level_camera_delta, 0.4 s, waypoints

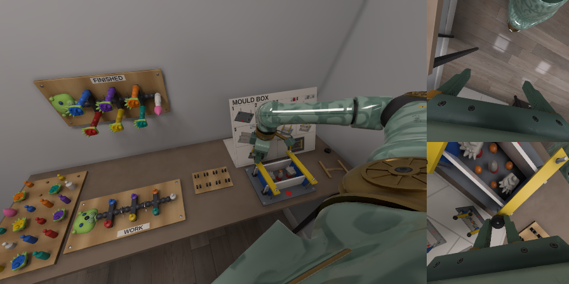R 181 491 415, 0 100 0, -33 0 -95, 27. L -463 452 -185, 0 100 2, 47 2 -88, 110. Base. Head -36 44. Camera 582, 0 70 72, 100 0 0

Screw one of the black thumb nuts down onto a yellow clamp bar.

R500500500500611500474 B500500500
